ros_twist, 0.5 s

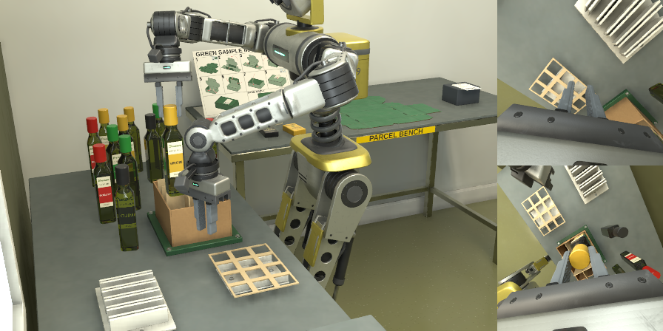R 455 150 1121, 6 21 -98, 96 -29 0, 32. L 437 391 922, 0 0 -100, 52 -85 0, 22. Base. Camera 714 1587 1522, -28 -89 -35, -95 31 -3

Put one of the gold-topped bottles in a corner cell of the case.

right_twist: {linear: {x: -0.002, y: -0.001, z: -0.097}, angular: {x: 0.00, y: 0.00, z: 0.00}}
right_gripper: {position: 0.000}
left_twist: {linear: {x: 0.000, y: 0.000, z: 0.000}, angular: {x: 0.00, y: 0.00, z: 0.00}}
left_gripper: {position: 0.022}
cmd_vel: {linear: {x: 0.000, y: 0.000}, angular: {z: 0.000}}
